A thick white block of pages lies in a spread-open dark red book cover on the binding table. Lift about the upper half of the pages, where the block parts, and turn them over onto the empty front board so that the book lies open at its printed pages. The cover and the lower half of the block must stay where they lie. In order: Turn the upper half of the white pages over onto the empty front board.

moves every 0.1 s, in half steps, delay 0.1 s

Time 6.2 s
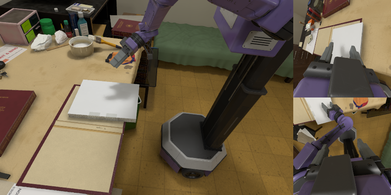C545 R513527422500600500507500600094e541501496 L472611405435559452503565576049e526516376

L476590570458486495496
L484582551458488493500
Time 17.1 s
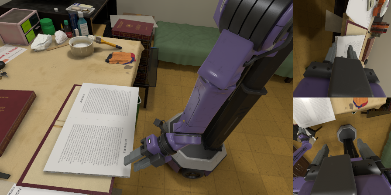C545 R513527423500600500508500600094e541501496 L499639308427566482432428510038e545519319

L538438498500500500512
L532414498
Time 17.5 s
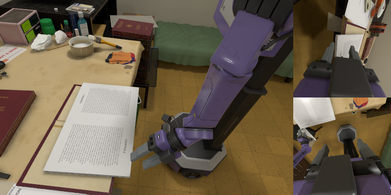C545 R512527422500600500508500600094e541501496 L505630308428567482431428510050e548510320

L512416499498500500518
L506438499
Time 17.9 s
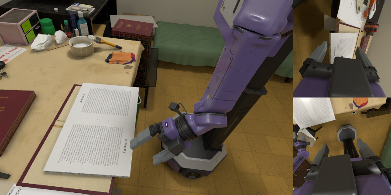C545 R513527423500600500508500600094e541501496 L508616308428567482431428510094e552496325

hold
hold
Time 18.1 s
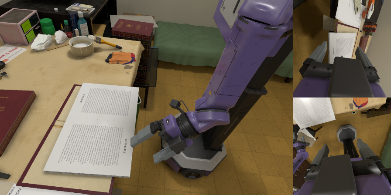C545 R513527422500600500508500600094e541501496 L508614308428567481431428510094e553494326

L500498500
hold
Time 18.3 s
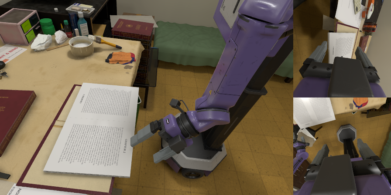C545 R513527422500600500508500600094e541501496 L508613308428567481431428510094e553493326

hold
hold
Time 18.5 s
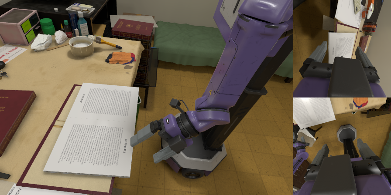C545 R513527422500600500508500600094e541501496 L508613308428567481431428510094e553493326

hold
hold
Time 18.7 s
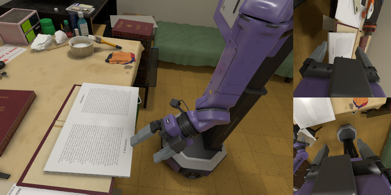C545 R513527422500600500508500600094e541501496 L508613308428567481431428510094e553493326

hold
hold
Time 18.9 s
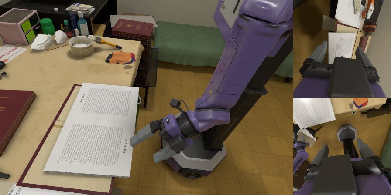C545 R513527422500600500508500600094e541501496 L508613308428567481431428510094e553493326

done
